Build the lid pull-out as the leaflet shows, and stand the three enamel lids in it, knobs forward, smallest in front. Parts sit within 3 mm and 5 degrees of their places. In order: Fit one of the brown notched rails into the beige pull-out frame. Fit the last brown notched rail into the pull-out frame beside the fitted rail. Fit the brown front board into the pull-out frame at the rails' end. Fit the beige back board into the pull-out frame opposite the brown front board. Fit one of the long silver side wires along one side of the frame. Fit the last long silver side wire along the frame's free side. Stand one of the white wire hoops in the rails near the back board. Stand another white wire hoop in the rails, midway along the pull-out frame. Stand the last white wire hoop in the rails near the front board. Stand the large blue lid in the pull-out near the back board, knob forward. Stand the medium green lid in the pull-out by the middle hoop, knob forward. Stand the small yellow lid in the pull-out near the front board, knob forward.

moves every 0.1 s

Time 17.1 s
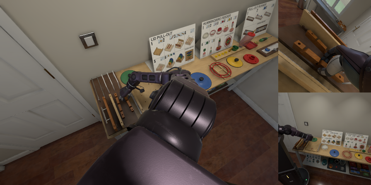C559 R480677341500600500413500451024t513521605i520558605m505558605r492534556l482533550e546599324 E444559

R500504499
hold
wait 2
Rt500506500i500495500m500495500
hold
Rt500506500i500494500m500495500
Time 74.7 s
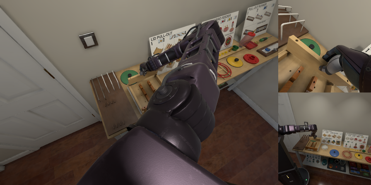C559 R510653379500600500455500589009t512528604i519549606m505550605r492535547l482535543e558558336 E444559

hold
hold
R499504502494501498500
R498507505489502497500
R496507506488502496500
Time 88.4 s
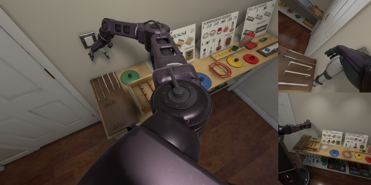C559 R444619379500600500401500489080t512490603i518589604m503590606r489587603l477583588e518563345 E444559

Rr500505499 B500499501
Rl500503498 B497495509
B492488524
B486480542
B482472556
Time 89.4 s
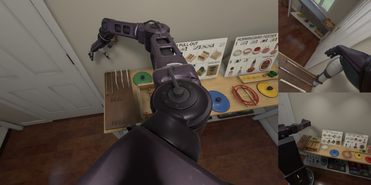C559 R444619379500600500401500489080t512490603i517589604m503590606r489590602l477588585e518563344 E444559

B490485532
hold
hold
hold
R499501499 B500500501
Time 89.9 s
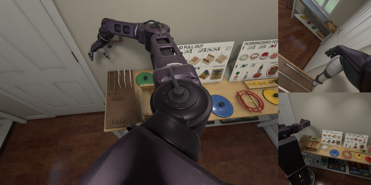C559 R444619379500600500401500489080t512490603i517589604m503590606r489590602l477588585e519563345 E444559

R502507500e500507500
R502514499e500515500
R501520498e500521500
R499524498e499523500
R499524498e499524500
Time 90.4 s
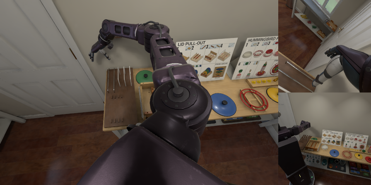C559 R444620379500600500401500489080t512490603i517589604m503590606r489590602l477588585e518563345 E444559

R500523498e500524500
R501521499e500522500
R501521499e500522500
R500521498e500522500
R499521498e500522500
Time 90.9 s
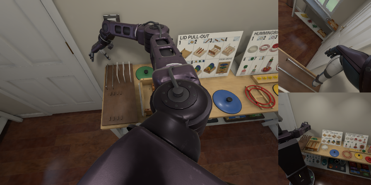C559 R444620379500600500401500489080t512490603i517589604m503590606r489590602l477588585e518563345 E444559

R500521498e500523500
R500520499e500522500
R500519499e501522500
R500513499e501518501
R500506498
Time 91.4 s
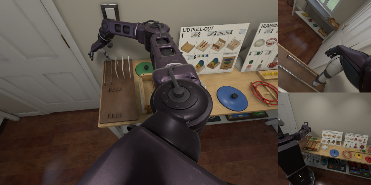C559 R444618380500600500401500489080t512490603i517589604m503590606r489590602l477588585e518562345 E444559

hold
hold
hold
hold
R501512498t500504501i500495501m500495500r500495500l500497502
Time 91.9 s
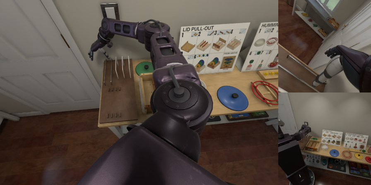C559 R444618379500600500401500489080t512490603i517589604m503590606r489590602l477588586e518563345 E444559

R501523498t500511501i500486501m500488500r500488500l500492505
R501519498t500513501i500487501r500488500
R500507498t500512500i500489500m500489500r500488500
Rt500511500i500490500m500489500r500488500l501492502
Rt500511500i500490500m500488500r500488500l500491502
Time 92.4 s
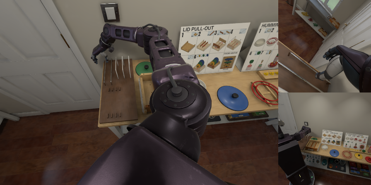C559 R444625379500600500401500489050t513508605i517569606m503571606r489570602l477575591e518566344 E444559

Rt500512500i500489500m500488500r500488500l500486501
Rt500511500i500488500m500487500r500488500l500487500
Rt500510500i500493500m500487500r500489500l500488500
Rt500509500i500493500m500494500r500495500l500495500
Rt500504500m500496500r500497500l500495500
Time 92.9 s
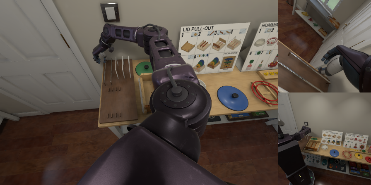C559 R444625379500600500401500489019t512523605i517555606m503555606r489555602l477559592e518566344 E444559

Rt500500499m500498499l500496500
Rt501505499i500496499m500497499
Rt500502500i500500499m500499500r500499500
hold
R501499499
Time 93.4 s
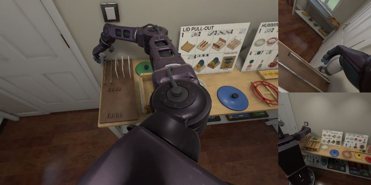C559 R444625379500600500401500489014t513526604i517553605m503553606r489554602l477555592e518566344 E444559

hold
hold
hold
R500516498500501500500
R499531498
R499538499
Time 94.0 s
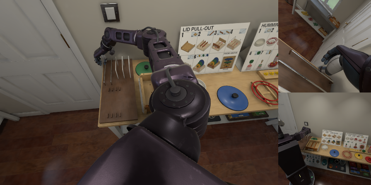C559 R444631379500600500401500490015t513526605i517553605m503553606r489554602l477555592e516569344 E444559

R499535499
R500527499
R500517498
R501510498
R500505498
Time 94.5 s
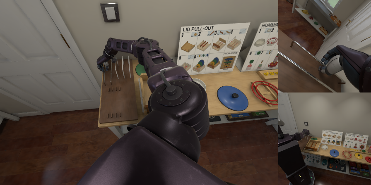C559 R444643379500600500401500490015t513526605i517553605m503553606r489554602l477555592e511576341 E444559

R500502499
hold
hold
hold
Rt500505500i500497501m500494500r500495500l500495500
hold
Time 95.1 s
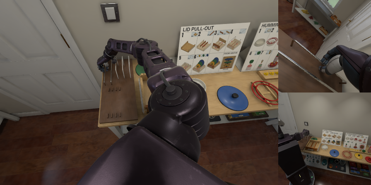C559 R444644379500600500401500490011t513528605i517552606m503550606r489551602l476553592e511577340 E444559

Rt500505500i500495500m500494499r500495500l500495500
Rt500505500i500493500m500494500r500495500l500495500
Rt500505500i500494500m500495500r500495500l500495500
Rt500505500i500493500m500496500r500495500l501495500
Rt500504499i500496499m500498499
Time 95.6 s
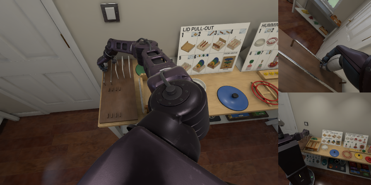C559 R444644379500600500401500490000t513534605i517544606m503542606r489543602l476545592e511577340 E444559

Rt500507498i500495499m500498499r500494500l501497500
Rl500499500
Rm500498499l500499499
Rt501507497i500496498r501498499l501498499
R501495499t501508497m500498499r501498499
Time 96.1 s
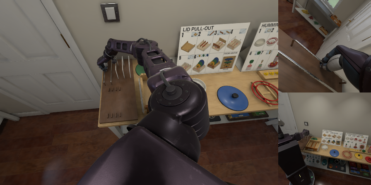C559 R444644379500600500401500489000t513534605i518542605m503541605r489539603l477544592e511577340 E444559

R500475499l501499500
R500451499i499496499e519472510
R501437498e521465511
R504439497e520468508
R517452492
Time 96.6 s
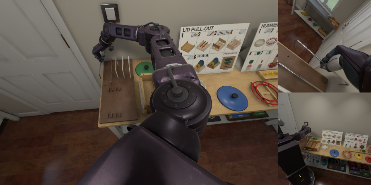C559 R445620379500600500401500490000t512535604i518543606m503540605r490538602l477544592e519565345 E444559

R533468487500499500500t501507498
R548483483
R556494480499499500500
R559499478499498499500
R558500478499498499500
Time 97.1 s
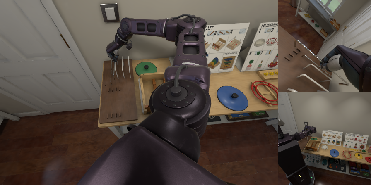C559 R471614370501600501401501488000t512535605i518543606m503540605r490538602l477544592e545557342 E444559

R558500478499498499500
R559500479
R559500479499498499500
R559500479e541480471
R558500479499498499500e537483469
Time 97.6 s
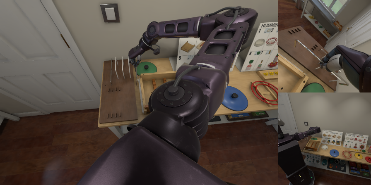C559 R501614360501600500401501485000t512535605i518543606m503540605r490538602l477544592e569546330 E444559

R559500479e534484467
R559501479499499499500e530483466
R559501480499499499500
R558500480499498499500
R558500480499498499500t500507498
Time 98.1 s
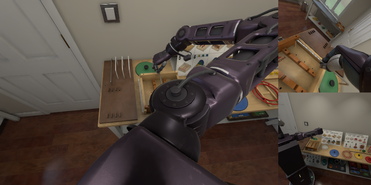C559 R531614350502600499401502483000t512535605i518543606m503540605r490538602l477544592e584539312 E444559

R558500480
R557500480499499499500
R557502480500498499500t501507498
R553505481500498498500
R535514487
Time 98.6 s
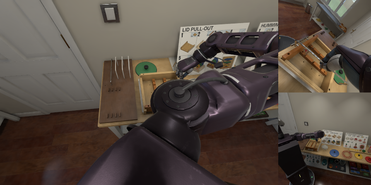C559 R559616340503600499402503481000t512535605i518543606m503540605r490538602l477544592e593538294 E444559

R515522495
R502517500
R499507501
hold
hold
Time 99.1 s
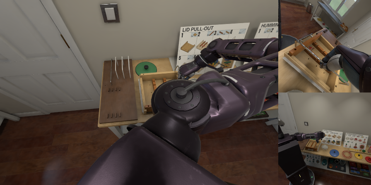C559 R562622340504600498402503481000t512535605i518543606m503540605r490538602l477544592e594541294 E444559

Rl499500500
hold
hold
Rl500499500
R498499500
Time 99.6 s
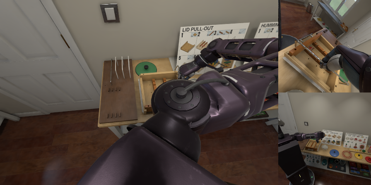C559 R562622340504600498402504481000t512535605i518543606m503540605r490538602l476544592e594541294 E444559

R497499500
hold
hold
R498500500
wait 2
R500502502499501497500
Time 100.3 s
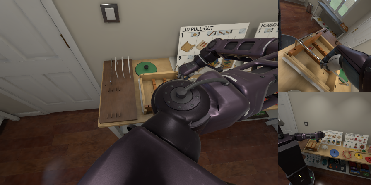C559 R561622340504600498402504481000t512535605i518543606m503540605r490538602l476543592e594541294 E444559

R501504504498503494500t501508498
R501503504
Rt501508497m500498500l499500500
hold
hold
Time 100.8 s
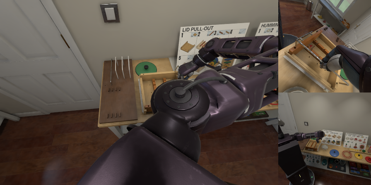C559 R562623341509600496402508483000t512535605i518543606m503540605r490538602l476543592e593540297 E444559

Rm501498499l500499500
hold
Rl501499500
Ri500495498
R498500499
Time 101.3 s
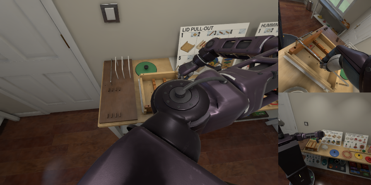C559 R562623341509600497402508483000t512535605i518543606m504540605r490538602l476543592e593540296 E444559

R498500499500500498500l501499499
R498500500500500496500
R497500500499500495500
hold
hold
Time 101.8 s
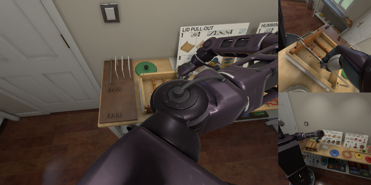C559 R562623341514599496402513483000t513535605i518543606m504540605r490538602l477542591e592539298 E444559

R499499500l500501500
hold
hold
hold
R499500500499497500500
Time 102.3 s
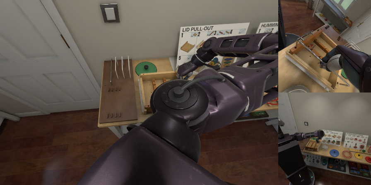C559 R562623341514599496402513483000t513535604i518543606m504540605r490538602l477543591e592539298 E444559

R499500500498495500500
R498499500498496500500
R498499500
hold
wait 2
R499501500500501499500
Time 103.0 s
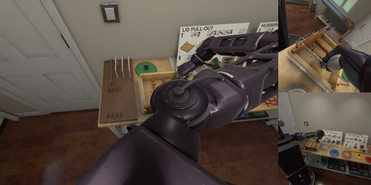C559 R562623342514599494403512478000t513535604i518543606m504540605r490538602l477543591e591539300 E444559

R499502500500502499500
R499503499500502500500
R498503499
R498503500
R498503500
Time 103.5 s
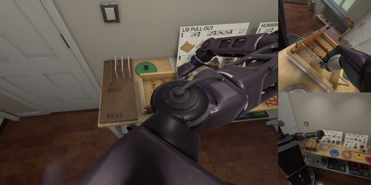C559 R562625342514599494403513480000t513535604i518543606m504540605r490538602l477543591e591540300 E444559

R499504500
R499504499
hold
hold
hold
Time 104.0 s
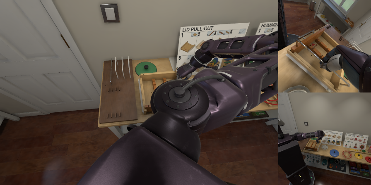C559 R562626341514599494403513480000t513535604i518543606m504540605r490538602l477543591e591541300 E444559

R498497500
R498495500
R498494500
R499493499
R499494499
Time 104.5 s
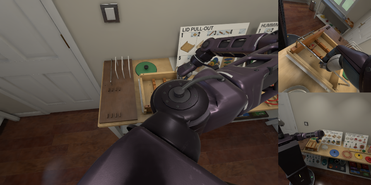C559 R562624342514599494403513480000t513535604i518543606m504540605r490538602l477543591e591540300 E444559

R499496500
R498498500
hold
hold
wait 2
R499500500499500500500
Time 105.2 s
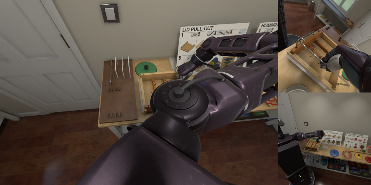C559 R562623341514599494403513480000t513535604i518543606m504540605r490538602l477543591e591539299 E444559

R499501500
R499503500
R498504500
R498504500
R498503499
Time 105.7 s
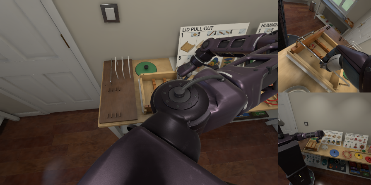C559 R562625342514599493403512480000t513535604i518543606m504540605r490538602l477543591e591540300 E444559

R498503499
R498504500
hold
hold
hold
R499497499
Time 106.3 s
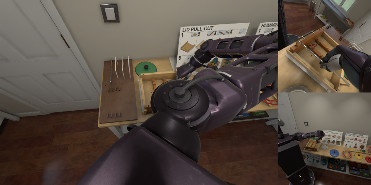C559 R562626342514599493403512480000t513535604i518543606m504540605r490538602l477543591e591541301 E444559

R499494499
R499493499e499495501
R498493500
R499495500
R499496500
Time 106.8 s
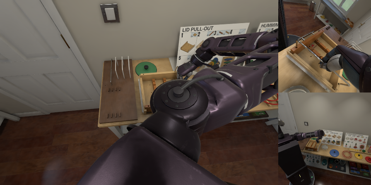C559 R562624342514599493403512480000t513535604i518543606m504540605r490538602l477543591e591539300 E444559

hold
hold
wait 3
R498500499498500499500
R498501499497501499500
R498503500
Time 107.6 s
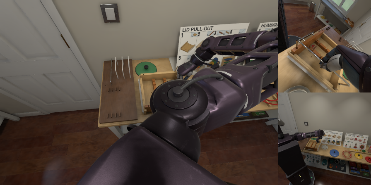C559 R562624342515598491403513480000t513535604i518543606m504540605r490538602l477543591e590539301 E444559

R499504500
R499503499
R499502499
R498502499
R498502500
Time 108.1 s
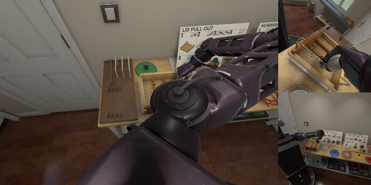C559 R562626341515598490403513481000t513535604i518543606m504540605r490538602l477543591e590540302 E444559

R498503500
R499504500
hold
hold
hold
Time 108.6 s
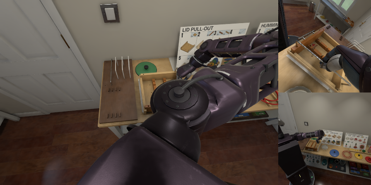C559 R562627342515598490403513481000t513535604i518543606m504540605r490538602l477543591e590541302 E444559

R498497499
R498495499
R499493500
R499493500
R499495500
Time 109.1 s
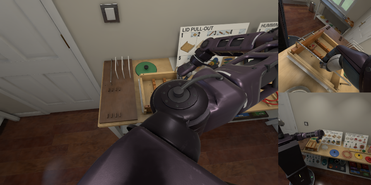C559 R562625342515598490403513481000t513535604i518543606m504540605r490538602l477543591e590540302 E444559

R499497499
R499498500
hold
hold
hold
hold
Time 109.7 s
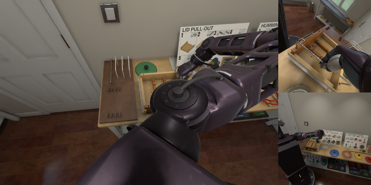C559 R562624342515598490403513481000t513535604i518543606m504540605r490538602l477543591e590539301 E444559

R498500499498501500500
R498500499496502499500
R498500500
R498500500498500500500
hold
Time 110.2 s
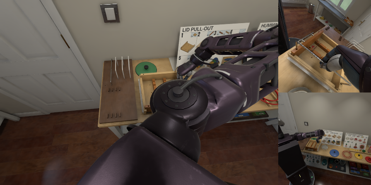C559 R562624341515598486402512481000t513535604i518543606m504540605r490538602l477543591e590540303 E444559

R499499499500500500500
hold
hold
R498500500
hold
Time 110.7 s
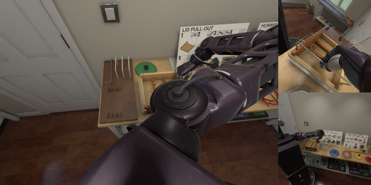C559 R562624341515598486402512482000t513535604i518543606m504540605r490538602l477543591e590540303 E444559

hold
R499500499
R499502499
R498503499
R498504500
R498503500
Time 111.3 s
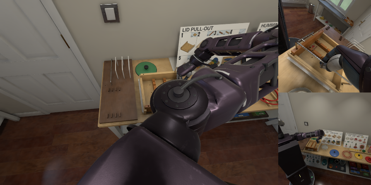C559 R562626341515598486402512482000t513535604i518543606m504540605r490538602l477543591e590540303 E444559

R499503500
R499503499
R499504499
hold
R498501500t501506498m500500499r500501500
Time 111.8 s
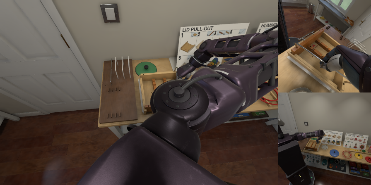C559 R562627341515598486402512482000t513536604i518543606m504540605r490538602l477543591e589541304 E444559

Rr500504500
Rt501507498
hold
hold
R499497500
